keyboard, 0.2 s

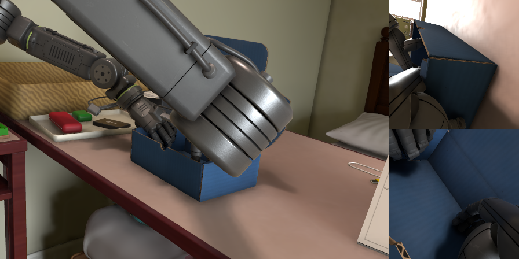R 47 310 779, 0 100 1, 48 -1 87, 66, tips 12 0 104, 17 78 105, 4 77 105, -11 79 102, -23 80 90. L -49 299 899, 44 83 35, -61 -1 79, 5, tips 11 -31 103, 18 -47 103, 3 -48 103, -10 -48 101, -24 -52 92. Base. Camera 1124, 3 27 96, 100 -10 0

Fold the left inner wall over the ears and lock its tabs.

R> z2 L> d1 r8 w1 x5 index -1 0 -1
